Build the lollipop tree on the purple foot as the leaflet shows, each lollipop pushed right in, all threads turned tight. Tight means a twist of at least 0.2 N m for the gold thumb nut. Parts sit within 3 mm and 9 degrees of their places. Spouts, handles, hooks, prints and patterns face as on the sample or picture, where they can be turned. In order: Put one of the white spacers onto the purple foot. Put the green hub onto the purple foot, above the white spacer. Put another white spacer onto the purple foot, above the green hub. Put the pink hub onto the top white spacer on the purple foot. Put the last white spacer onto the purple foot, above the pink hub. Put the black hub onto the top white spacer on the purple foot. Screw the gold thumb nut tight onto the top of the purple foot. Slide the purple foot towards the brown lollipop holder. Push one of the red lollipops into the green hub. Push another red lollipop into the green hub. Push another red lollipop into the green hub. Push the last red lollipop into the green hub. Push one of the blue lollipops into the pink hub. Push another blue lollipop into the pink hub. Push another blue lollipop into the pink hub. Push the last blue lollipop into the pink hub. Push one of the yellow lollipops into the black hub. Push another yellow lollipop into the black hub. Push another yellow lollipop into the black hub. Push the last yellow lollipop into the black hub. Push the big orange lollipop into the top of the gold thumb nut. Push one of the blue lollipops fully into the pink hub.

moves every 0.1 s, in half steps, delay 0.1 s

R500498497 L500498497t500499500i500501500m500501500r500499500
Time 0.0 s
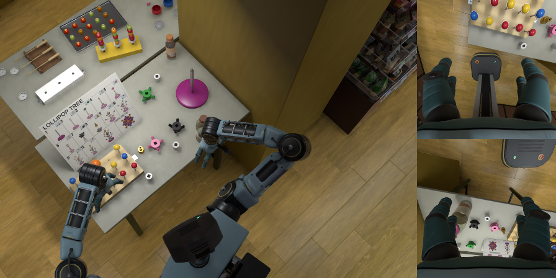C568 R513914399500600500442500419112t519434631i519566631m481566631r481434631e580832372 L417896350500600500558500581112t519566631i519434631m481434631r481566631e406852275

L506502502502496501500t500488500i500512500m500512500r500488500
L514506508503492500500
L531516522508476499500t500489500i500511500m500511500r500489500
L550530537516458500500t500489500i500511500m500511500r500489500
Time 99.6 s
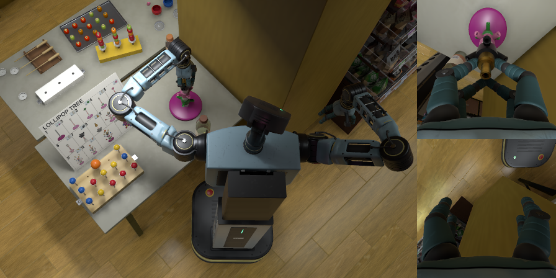C568 R645914437500600500400500500112t519434631i519566631m481566631r481434631e661832367 L489913476512599493535502594020t519518629i519481631m481495625r481505625e432867424

L493498487501596498500t499473486i500543469
L491498488501596498500
L491498488501596498500
L490498490500596500500
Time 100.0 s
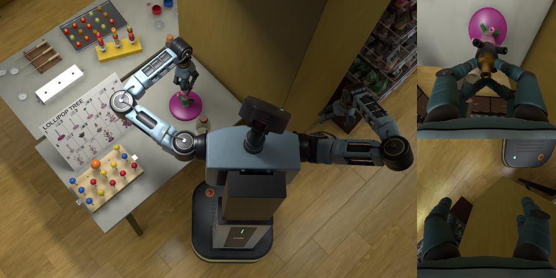C568 R644914437500600500400500500112t519434631i519566631m481566631r481434631e661832367 L488913474509599488572502569020t518518629i519482631m481495625r481505625e432868425

L489498491500596500500
L488498493500596500500
L488498493500596500500
L488498496500596500500e505496507
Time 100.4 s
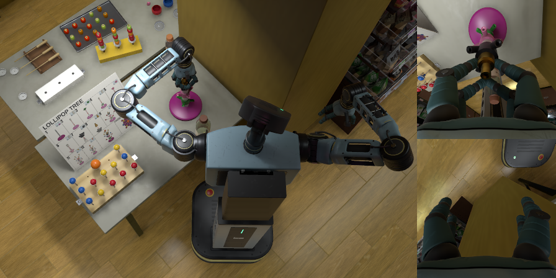C568 R644914437500600500400500500112t519434631i519566631m481566631r481434631e661832367 L487913473502599485597502525020t518518629i519482631m481495625r481505625e433868426

L487498497500596500500e502490501
L488498499501596498500e500492500
L487498500501596498500
L489498501500596500500
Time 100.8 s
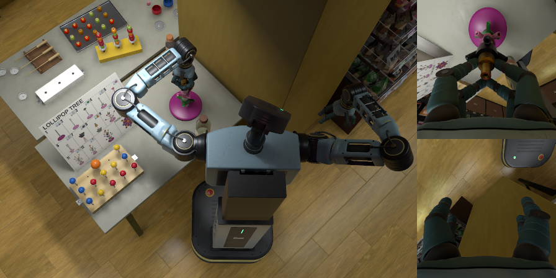C568 R645914437500600500400500500112t519434631i519566631m481566631r481434631e661832367 L484913473494599487596502474020t518518629i519482631m481495625r481505625e434867427

L489498504500596500500
L491498505500596500500
L491498505500596500500
L492498507500596500500
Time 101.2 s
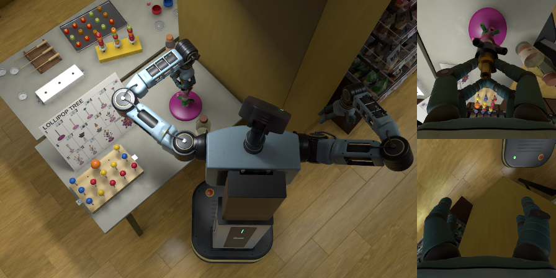C568 R645914437500600500400500500112t519434631i519566631m481566631r481434631e661832367 L483913474488599491571502430020t518518629i519482631m481495625r481505625e434867427

L494498508500596500500
L495498509500596500500
L495498509500596500500
L497498510500596500500
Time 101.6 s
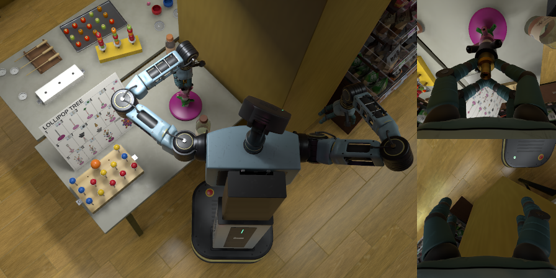C568 R645914437500600500400500500112t519434631i519566631m481566631r481434631e661832367 L481913476486599498527502404020t518518629i519482631m481495625r481505625e433868426

L500498510500596500500e493496489
L500498510498596499500e493494489
L503498510500592500500
L502498507500574500500
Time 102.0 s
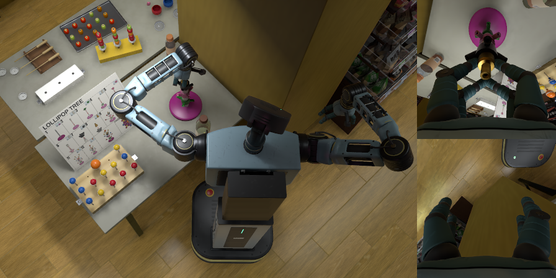C568 R645914437500600500400500500112t519434631i519566631m481566631r481434631e661832367 L481913478487599505476502403020t518518629i519482631m481495625r481505625e432868424

L502498504500550500500t501473486i499543468
L502498501500528500500
hold
hold
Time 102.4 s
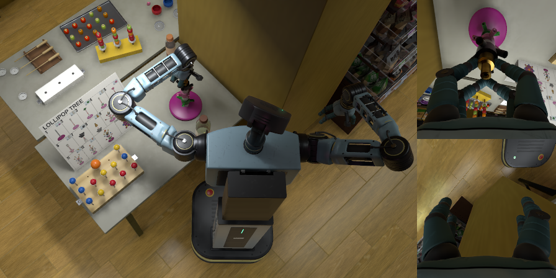C568 R645914437500600500400500500112t519434631i519566631m481566631r481434631e661832367 L482913479489599510446502416020t519518629i519482631m481495625r481505625e431867423

L500498497
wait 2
L500496497500496500500t500486494i500525487m500515491r500485491
L500496497500492500500t499500500i500501500m500501500r500501500
L498494496500486500500t500502500i500498500m500498500r500502500
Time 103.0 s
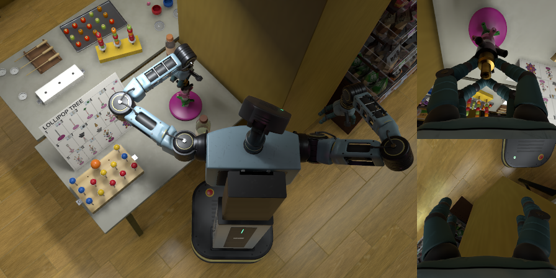C568 R645914437500600500400500500112t519434631i519566631m481566631r481434631e661832367 L482913480489599510445502417020t519518629i519481631m481495625r481505625e431867423

L499492494500476500500t500504500i500496500m500496500r500504500
L497492490500454500500t500507500i500494500m500488502r500511502
L497492488500428500500t500509501i500493500m500485504r500514504
L497494485500400500500t500504501i500496500m500485504r500514504
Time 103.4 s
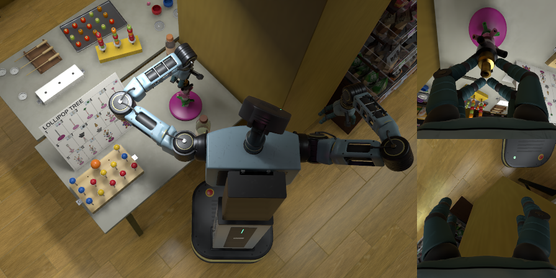C568 R645914437500600500400500500112t519434631i519566631m481566631r481434631e661832367 L482912479488599508455502411030t519523630i519477631m481490626r481510626e432867424

L499498482500378500500m500489503r500511503
L502498481500366500500r500507502
L505500481500358500500m500496501e509498512
L508498481500356500500e505492507
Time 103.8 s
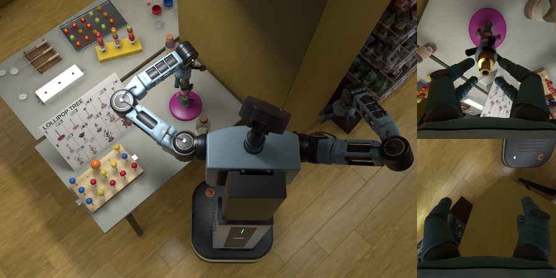C568 R645914437500600500400500500112t519434631i519566631m481566631r481434631e661832367 L481911477486599500511502401038t519527631i519473631m481475630r481524630e433867426

L511498483500356500500r500502500
L514498485500356500500
L516500490500356500500r500501500
L519500492500354500500
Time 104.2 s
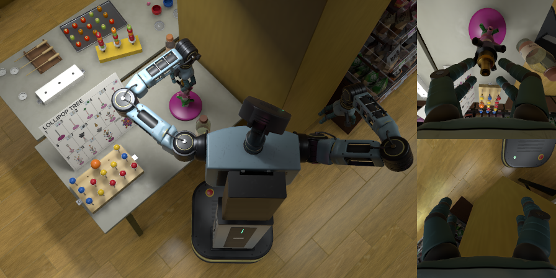C568 R645914437500600500400500500112t519434631i519566631m481566631r481434631e661832367 L483911474490599490577502436038t519527631i519473631m481474631r481527631e434867427

L519500495500354500500
L518498499500354500500
L516500502500356500500
L515502507500356500500e493496489
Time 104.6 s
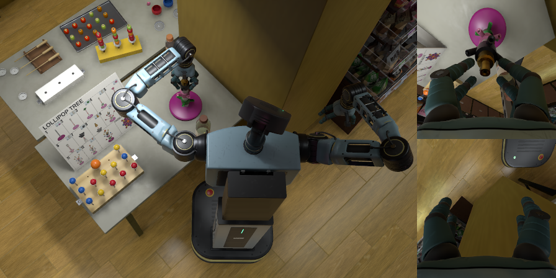C568 R645914437500600500400500500112t519434631i519566631m481566631r481434631e661832367 L486911473499599486600502509038t519527631i519473631m481473631r481527631e434867426

L514506508500362500500t500495500i500506500m500506500r500495500
L509504507500392500500t500489500i500512500m500512500r500489500
L506504505500430500500t500489500i500512500r500489500
L503502502500464500500t500497500i500506499m500505499r500494499
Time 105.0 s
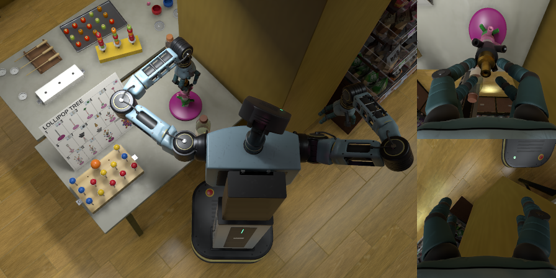C568 R645914437500600500400500500112t519434631i519566631m481566631r481434631e661832367 L489912474509599489568502573029t519522631i519477631m481478631r481523631e432867425

Lt500488494i500523490m500519491r500480491
Lt500476487i500538476m500533478r500467479
Lt500472484i500543469m500536473r500464474
Lt500478489i500537478m500521487r500480487
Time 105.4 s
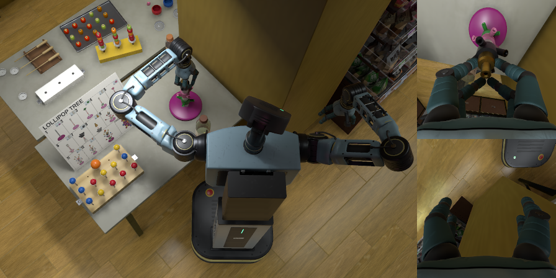C568 R644914437500600500400500500112t519434631i519566631m481566631r481434631e661832367 L489913475510599490556502583020t519518630i519481631m481495625r481505625e432867424

Lt500484493i500529485m500512493r500488493
L500496497501504498500t499490496i500520491m500504498r500496498
L498496496501520498500t499488496i500522490m500507497r500494497
L497496495500542500500t500484494i500527486m500512494r500489494
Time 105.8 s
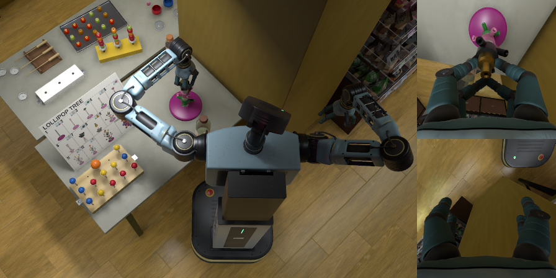C568 R644914437500600500400500500112t519434631i519566631m481566631r481434631e661832367 L489913475511599490557502582021t519519630i519481631m481494625r481506625e432867424

L495496491500564500500t500481492i500531483m500516491r500484491
L492498491502580501500
L492496491502590501500t500478489i500535479m500519487r500480487
L489496491502596501500
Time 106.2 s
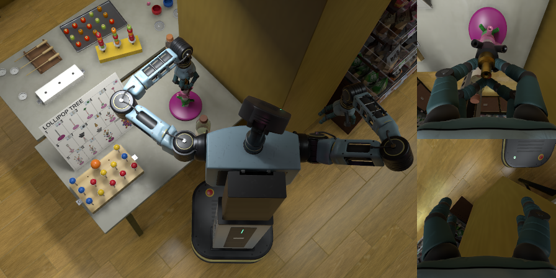C568 R645914437500600500400500500112t519434631i519566631m481566631r481434631e661832367 L488913474507599487580502560020t519518630i519481630m481495625r481506625e432868425

L488496493500596500500t500476488i500539475m500523484r500477484
L487496495500598500500
L488496496500596500500t500475487i500540473m500524482r500476483e505496507
L487496497500598500500t500473486i500542471m500526481r500474481e505494507
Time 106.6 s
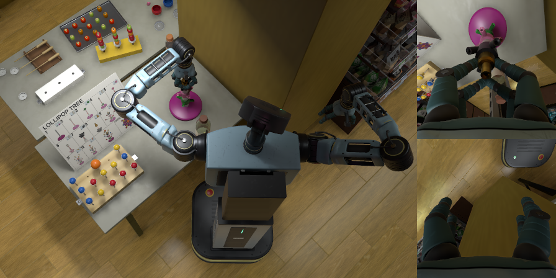C568 R645914437500600500400500500112t519434631i519566631m481566631r481434631e661832367 L486913473500599486599502512020t519518629i519482630m481496625r481505625e433868426

L487496500500598500500e502490501
L489496501501598498500e500492500
L488496503501598498500e500498500
L489496504500594500500
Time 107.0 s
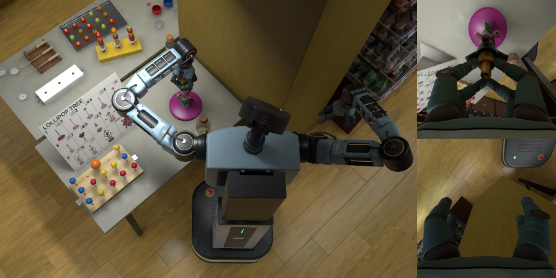C568 R644914437500600500400500500112t519434631i519566631m481566631r481434631e661832367 L484913473493599487592502462020t520518629i519482630m481496625r481505625e434867427

L492496504500578500500
L502498497500480500500
hold
hold
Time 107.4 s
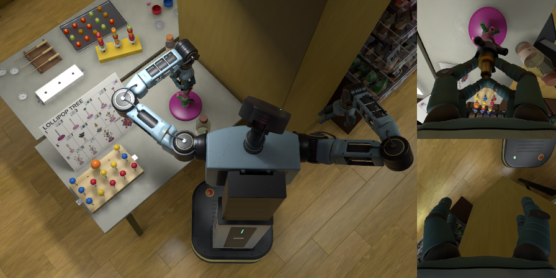C568 R644914437500600500400500500112t519434631i519566631m481566631r481434631e661832367 L483913474490599489580502440020t520518629i519482630m481496625r481505625e434867427

hold
hold
L498504499500512500500
L497510500500530500500
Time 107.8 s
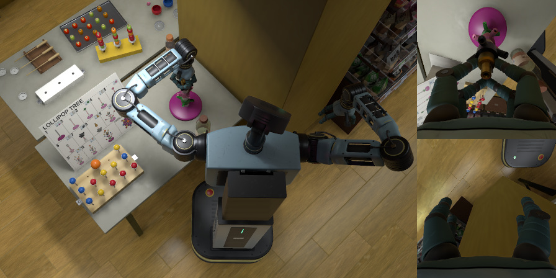C568 R645914437500600500400500500112t519434631i519566631m481566631r481434631e661832367 L483913473491599488587502452020t519518629i519482630m481496625r481505625e434868427

L494510501500548500500
L493510502500560500500
L493510505500566500500
L493508505500568500500e498496496
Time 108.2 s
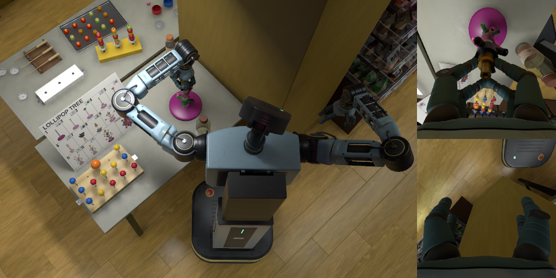C568 R645914437500600500400500500112t519434631i519566631m481566631r481434631e662832367 L482913474489599491574502432020t520517629i519482630m481496625r481505625e434868427

L493508505498558499500
L496508502497542500500
L497508500497526500500
L500508500499514502500t498475487i500542470
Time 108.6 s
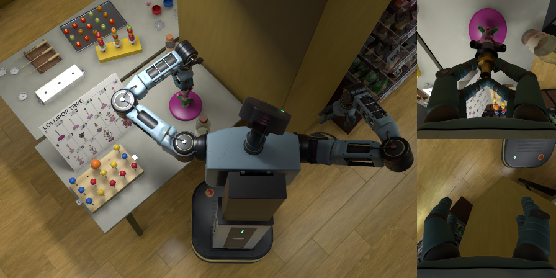C568 R645914437500600500400500500112t519434631i519566631m481566631r481434631e661832367 L482913475487599495552502415020t520517629i519481630m481496625r481505625e433867426

L498508499
hold
hold
L497508500499518502500
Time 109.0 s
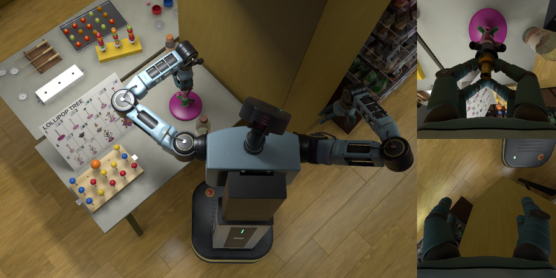C568 R645914437500600500400500500112t519434631i519566631m481566631r481434631e661832367 L482913475487599495549502413020t519518629i519481630m481496625r481505625e433867426

R498498499 L496508502499532502500
L496508502499536502500
L496506502499532502500
L497506500
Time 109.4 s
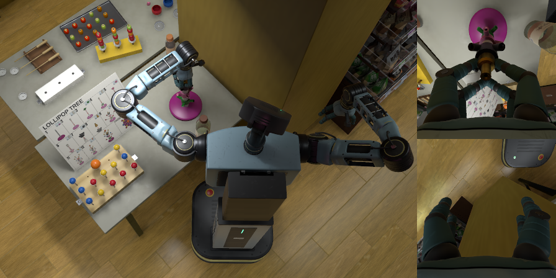C568 R645914437500600500400500500112t519434631i519566631m481566631r481434631e661832367 L482913476486599497538503408020t519518629i519481630m481496625r481505625e433867426

hold
hold
hold
hold
L499508494498484499500
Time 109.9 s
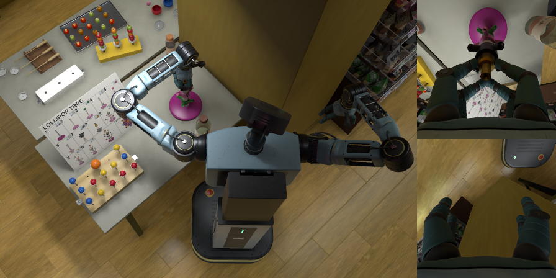C568 R645914437500600500400500500112t519434631i519566631m481566631r481434631e661832367 L481913476486599498533502406020t519518629i519481630m481496625r481505625e433867426

L501508493498464499500
L502506491498446499500
L503506490499440502500
L502506491499454502500
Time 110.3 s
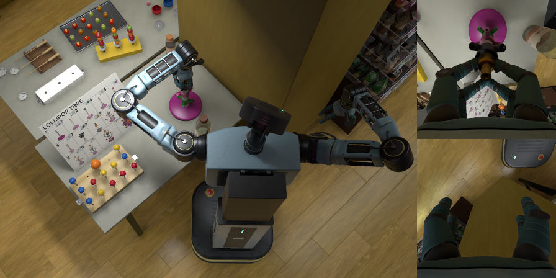C568 R645914437500600500400500500112t519434631i519566631m481566631r481434631e661832367 L482913475487599495550502413020t518518629i519482630m481496625r481505625e433868426

L501506493499472502500
hold
hold
hold
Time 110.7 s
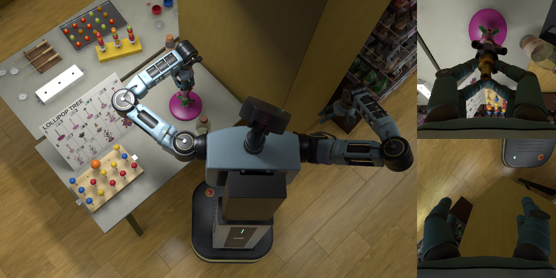C568 R645914437500600500400500500112t519434631i519566631m481566631r481434631e661832367 L482913475488599493562502422020t517518629i519482630m481496625r481505625e433868426

hold
L498506496499490502500
L499506494499482502500
hold
hold
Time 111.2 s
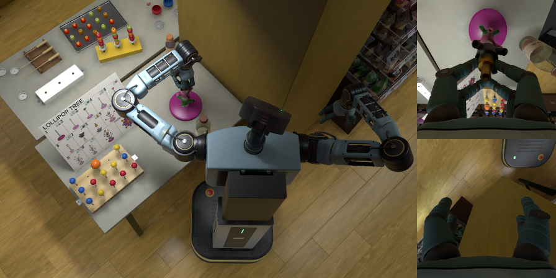C568 R645914437500600500400500500112t519434631i519566631m481566631r481434631e661832367 L482913475488599493566502425020t517518629i519482630m481496625r481505625e434868426

Lt502475488i499542469
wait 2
L498504496498502499500i499542469
L497502498498508499500i498542470
L498500499499516502500i498542470
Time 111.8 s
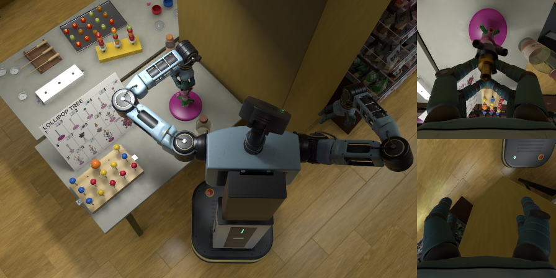C568 R645914437500600500400500500112t519434631i519566631m481566631r481434631e661832367 L482913475488599492567502426020t517518629i519482630m481496625r481505625e434868426

L498498499499520502500i498542469
L498496499499520502500t502474488i498542469
L498492499500516500500i498542469
L500488500500510500500i498542469
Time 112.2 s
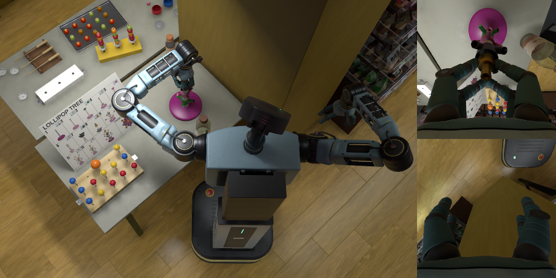C568 R644914437500600500400500500112t519434631i519566631m481566631r481434631e661832367 L482913475487599493560502420020t518518629i519482630m481496625r481505625e434868427

L501482498i498542469
L501478498i498542469
L501474498i498542469
L502468497t499472485i500541472
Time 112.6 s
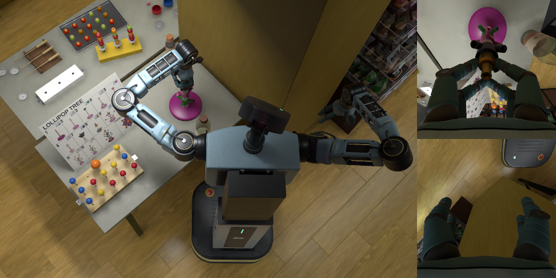C568 R644914437500600500400500500112t519434631i519566631m481566631r481434631e661832367 L482913475487599493556501417020t519519629i519482630m481496625r481505625e434868427

L502464497
L502462497
L504460495
hold
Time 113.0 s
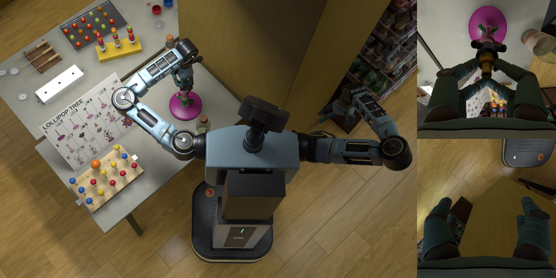C568 R644913437500600500400500500112t519434631i519566631m481566631r481434631e661832366 L482910476486599493556502417012t518515628i519487629m481496625r481505625e434866427

Lt500477488i500535474m500528480r500472480
Li500537472m500529479r500471479
hold
Lt501476487i500538471m500529477r500470478
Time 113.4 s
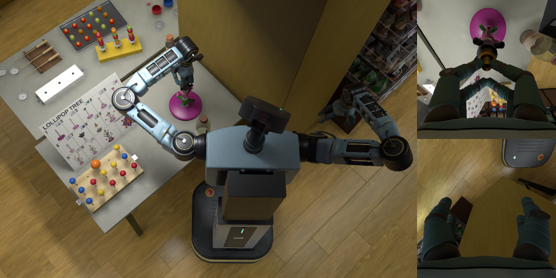C568 R644914437500600500400500500112t519434631i519566631m481566631r481434631e661832367 L482908475487599493556502417006t518512628i519489629m481496626r481505626e434866427

hold
Lt500482491i500531480m500523484r500476484
L500492497t499494497i500512494m500509495r500491495
Lt499501500i500499500m500499500r500501500
Lt500503500i500497500m500497500r500503500
L500492497t500505500i500496500m500496500r500505500
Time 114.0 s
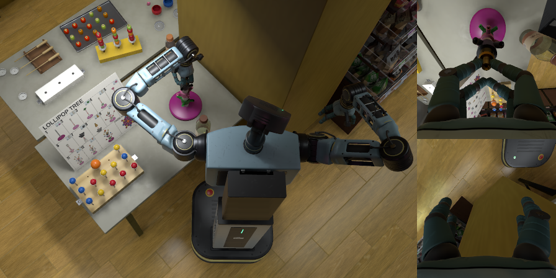C568 R645914437500600500400500500112t519434631i519566631m481566631r481434631e661832367 L482908475487599493556502417009t518512628i519487630m481495627r481506627e434866427

L500484497t500520502i500481501m500479503r500520503
L498472499t500531502i500467500m500465504r500534504e503486502
L496462505t500538502i500461501m500456504r500543504e506476505
L492458517498496499500t500528501i500466500m500461502r500539502e509466507
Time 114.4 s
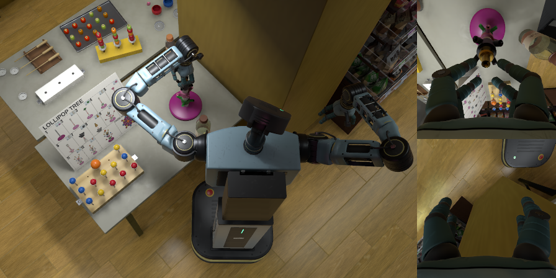C568 R645914437500600500400500500112t519434631i519566631m481566631r481434631e661832367 L482905475487599494556502417044t518531630i519471631m481477630r481523630e434865427

L483460545497486498500t501519500m500474500r500526500e519454515
L473466573494472498500m500486499e533450529
L474494592492460497500e545464543
L479530592488448496500e550486549
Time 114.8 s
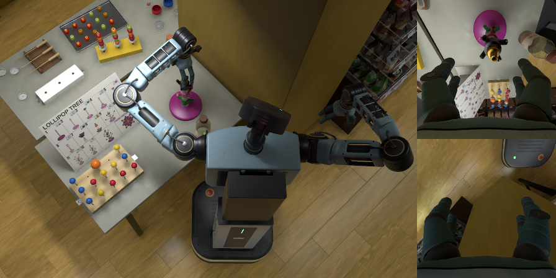C568 R645914437500600500400500500112t519434631i519566631m481566631r481434631e661832367 L480899480489599491561500421107t519561631i519438631m481440632r481561632e437859429

L491584574484432498500t500501500
L501630551478416498500
L508664529474402505500
L511682511468396508500
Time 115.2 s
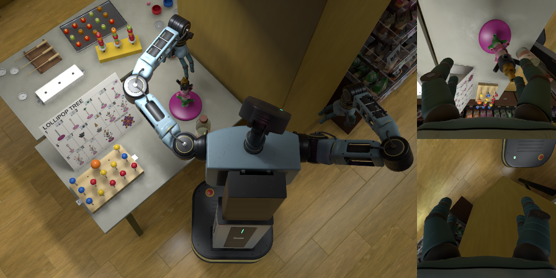C568 R645914437500600500400500500112t519434631i519566631m481566631r481434631e661832367 L479911494497597477586491450110t519563631i519437631m481438631r481562632e446862439

L510690500466398511500
L509690492466404514500
L507678488469420514500
L505658487475438513500
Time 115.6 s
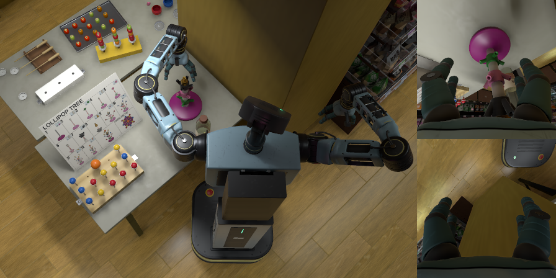C568 R645914437500600500400500500112t519434631i519566631m481566631r481434631e661832367 L480936495507592462600491497110t519563631i519437631m481438631r481562632e452872444

L504622488483458509500
L503588490489474507500
L502550491
hold
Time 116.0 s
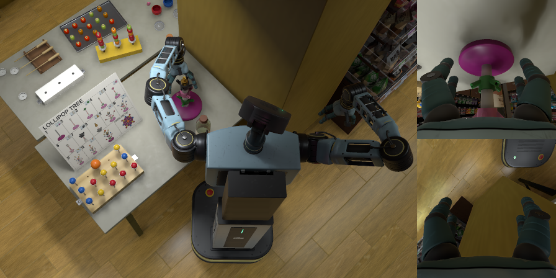C568 R645914437500600500400500500112t519434631i519566631m481566631r481434631e661832367 L481957493514588454597498525110t519563631i519437631m481438631r481562632e460884447

hold
hold
hold
L500500500
